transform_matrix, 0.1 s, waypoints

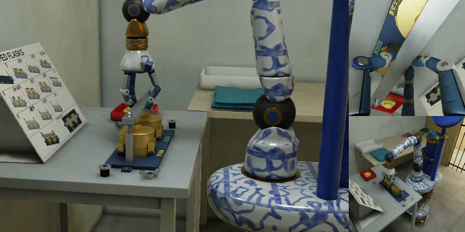R 428 -16 129, -1 0 -100, 100 -4 -1, 26, tips 0 -29 147, 12 12 143, -12 12 143. Base. Camera 222 1305 420, 8 -97 -24, -100 -8 2
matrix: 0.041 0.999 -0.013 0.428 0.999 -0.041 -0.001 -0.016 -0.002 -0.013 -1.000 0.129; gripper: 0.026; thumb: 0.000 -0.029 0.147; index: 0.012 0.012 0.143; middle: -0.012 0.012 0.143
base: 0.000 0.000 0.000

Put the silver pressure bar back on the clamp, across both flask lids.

matrix: 0.041 0.999 -0.017 0.427 0.999 -0.042 -0.013 -0.016 -0.014 -0.017 -1.000 0.128; gripper: 0.011; thumb: 0.000 -0.013 0.141; index: 0.008 0.005 0.139; middle: -0.008 0.005 0.140
base: 0.000 0.000 0.001
